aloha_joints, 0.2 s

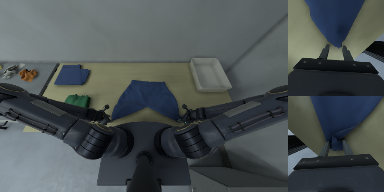R joints 63 44 13 135 36 -9 -141, 242 -300 31, 14 25 -96, 76 -65 -6, 43. L joints 60 46 13 138 26 -14 -128, 241 275 30, 14 -25 -96, -75 -65 6, 43. Torso joints 579. Base. Head 0 62. Camera 36 0 814, 47 0 -88, 0 -100 0
[1.049, 0.810, 0.226, 2.409, 0.459, -0.252, -2.233, 0.39, 1.096, 0.766, 0.220, 2.359, 0.630, -0.162, -2.455, 0.39, 0.579, 0.000, 0.000, 0.000, -0.001, 1.083]

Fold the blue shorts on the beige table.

[0.955, 0.673, 0.196, 2.465, 0.529, -0.203, -2.198, 0.39, 0.986, 0.630, 0.160, 2.411, 0.691, -0.104, -2.421, 0.39, 0.580, 0.000, 0.000, 0.000, 0.000, 1.080]
